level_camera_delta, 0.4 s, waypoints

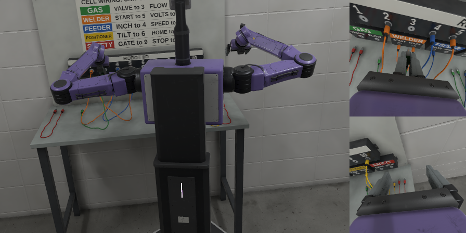R 306 519 1977, -7 59 81, 100 0 8, 94. L -431 583 1967, -7 71 70, 100 0 10, 14. Base. Camera 1628, -2 41 91, 100 6 0

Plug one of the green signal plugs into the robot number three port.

R500500500 L494513569501500500486 B500500500
